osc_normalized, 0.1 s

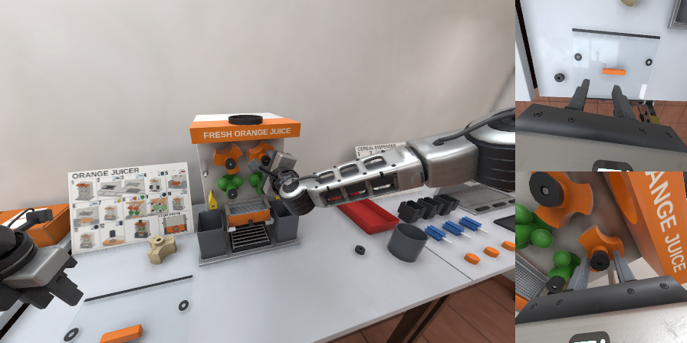R 626 -83 345, 99 17 0, 5 -33 94, 42. L 353 341 193, 15 0 -99, 0 -100 0, 42. Base. Camera 132 -8 541, 90 -8 -42, -9 -100 0

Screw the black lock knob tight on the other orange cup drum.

[0.000, 0.000, 0.000, -0.006, -0.001, 0.000, 0.97, 0.000, 0.000, 0.000, 0.000, 0.000, 0.000, 0.24, 0.000, 0.000, 0.000]
